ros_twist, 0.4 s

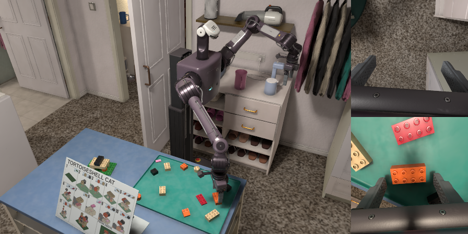R 466 -547 891, 1 1 -100, -71 71 0, 78. L 492 323 1138, 0 0 -100, 0 100 0, 110. Base. Camera 883 -1459 2036, -48 67 -57, 82 57 -3

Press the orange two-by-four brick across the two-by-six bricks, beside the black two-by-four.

right_twist: {linear: {x: 0.002, y: -0.004, z: -0.049}, angular: {x: 0.00, y: 0.00, z: 0.00}}
right_gripper: {position: 0.078}
left_twist: {linear: {x: 0.000, y: 0.000, z: 0.000}, angular: {x: 0.00, y: 0.00, z: 0.00}}
left_gripper: {position: 0.110}
cmd_vel: {linear: {x: 0.000, y: 0.000}, angular: {z: 0.000}}
